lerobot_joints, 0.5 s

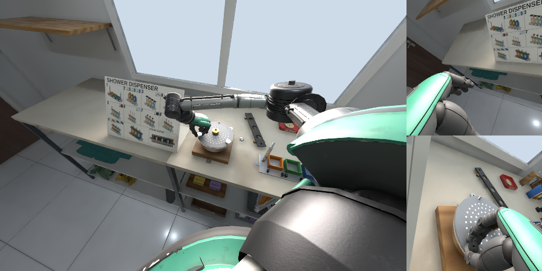R joints 74 46 -87 101 53 -113 142, 459 -262 111, 1 0 -100, 2 -100 0, 13, tips 14 33 124, 23 59 125, 6 63 125, -10 43 56, -22 42 50. L joints 91 66 -54 132 80 -100 60, 381 197 391, 0 0 -100, -100 0 0, 96, tips 15 12 123, 21 -106 124, 4 -106 125, -13 -107 122, -28 -104 102. Torso joints 356. Base. Head -32 45. Camera 83 -42 554, 58 -37 -73, -53 -85 2
{"right_j1.pos": 74.0, "right_j2.pos": 45.9, "right_j3.pos": -86.7, "right_j4.pos": 101.2, "right_j5.pos": 53.3, "right_j6.pos": -112.8, "right_j7.pos": 141.7, "right_grip.pos": 13, "right_thumb_x.pos": 13.7, "right_thumb_y.pos": 33.3, "right_thumb_z.pos": 124.2, "right_index_x.pos": 23.4, "right_index_y.pos": 58.8, "right_index_z.pos": 124.5, "right_middle_x.pos": 6.3, "right_middle_y.pos": 63.3, "right_middle_z.pos": 124.9, "right_ring_x.pos": -9.7, "right_ring_y.pos": 42.9, "right_ring_z.pos": 55.6, "right_little_x.pos": -22.0, "right_little_y.pos": 41.9, "right_little_z.pos": 50.5, "left_j1.pos": 90.9, "left_j2.pos": 66.3, "left_j3.pos": -54.1, "left_j4.pos": 132.3, "left_j5.pos": 79.6, "left_j6.pos": -99.8, "left_j7.pos": 60.5, "left_grip.pos": 100, "left_thumb_x.pos": 15.1, "left_thumb_y.pos": 12.0, "left_thumb_z.pos": 123.1, "left_index_x.pos": 21.1, "left_index_y.pos": -105.7, "left_index_z.pos": 124.2, "left_middle_x.pos": 4.0, "left_middle_y.pos": -106.2, "left_middle_z.pos": 125.3, "left_ring_x.pos": -12.5, "left_ring_y.pos": -106.9, "left_ring_z.pos": 121.6, "left_little_x.pos": -28.1, "left_little_y.pos": -104.4, "left_little_z.pos": 102.2, "t1.pos": 355.6, "forward.pos": 0.0, "left.pos": 0.0, "turn_left.pos": 0.0, "pan.pos": -31.9, "tilt.pos": 45.0}

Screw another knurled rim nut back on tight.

{"right_j1.pos": 76.9, "right_j2.pos": 53.1, "right_j3.pos": -91.7, "right_j4.pos": 111.3, "right_j5.pos": 46.3, "right_j6.pos": -101.9, "right_j7.pos": 124.5, "right_grip.pos": 20, "right_thumb_x.pos": 13.7, "right_thumb_y.pos": 30.6, "right_thumb_z.pos": 124.4, "right_index_x.pos": 23.5, "right_index_y.pos": 63.1, "right_index_z.pos": 124.6, "right_middle_x.pos": 6.4, "right_middle_y.pos": 67.2, "right_middle_z.pos": 125.0, "right_ring_x.pos": -9.8, "right_ring_y.pos": 42.3, "right_ring_z.pos": 55.8, "right_little_x.pos": -21.5, "right_little_y.pos": 41.5, "right_little_z.pos": 50.7, "left_j1.pos": 91.1, "left_j2.pos": 66.2, "left_j3.pos": -54.0, "left_j4.pos": 132.3, "left_j5.pos": 79.8, "left_j6.pos": -100.1, "left_j7.pos": 60.6, "left_grip.pos": 100, "left_thumb_x.pos": 15.1, "left_thumb_y.pos": 12.0, "left_thumb_z.pos": 123.1, "left_index_x.pos": 21.1, "left_index_y.pos": -105.7, "left_index_z.pos": 124.2, "left_middle_x.pos": 4.0, "left_middle_y.pos": -106.2, "left_middle_z.pos": 125.3, "left_ring_x.pos": -12.5, "left_ring_y.pos": -106.9, "left_ring_z.pos": 121.6, "left_little_x.pos": -28.1, "left_little_y.pos": -104.4, "left_little_z.pos": 102.2, "t1.pos": 354.4, "forward.pos": 0.0, "left.pos": -0.1, "turn_left.pos": 0.0, "pan.pos": -31.9, "tilt.pos": 44.9}
